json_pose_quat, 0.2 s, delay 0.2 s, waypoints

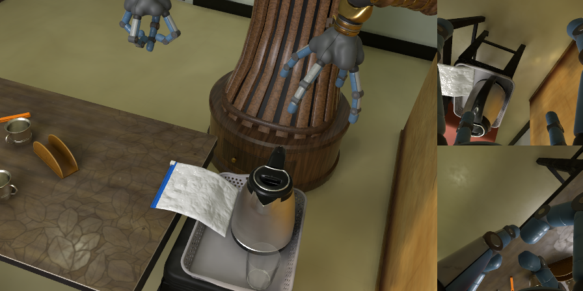R 483 -329 168, 7 7 -100, 100 -4 7, 3, tips 0 7 175, 30 0 136, 0 30 137, -31 0 136. L 554 193 206, 5 -14 -99, -92 37 -10, 195, tips 0 110 179, 110 0 179, 0 -110 179, -110 0 179. Camera 1538 280 842, -71 -25 -66, -38 92 6
{"right": {"position": [0.483, -0.329, 0.168], "rotation": [0.000, -0.719, -0.694, -0.050], "gripper": 0.003, "thumb": [0.000, 0.007, 0.175], "index": [0.030, 0.000, 0.136], "middle": [0.000, 0.030, 0.137], "ring": [-0.031, 0.000, 0.136]}, "left": {"position": [0.554, 0.193, 0.206], "rotation": [0.016, 0.556, -0.828, 0.071], "gripper": 0.195, "thumb": [0.000, 0.110, 0.179], "index": [0.110, 0.000, 0.179], "middle": [0.000, -0.110, 0.179], "ring": [-0.110, 0.000, 0.179]}}

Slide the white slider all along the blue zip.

{"right": {"position": [0.483, -0.330, 0.168], "gripper": 0.013, "thumb": [0.000, 0.000, 0.179], "index": [0.034, 0.000, 0.132], "middle": [0.000, 0.034, 0.133], "ring": [-0.035, 0.000, 0.132]}, "left": {"rotation": [0.016, 0.556, -0.828, 0.072]}}
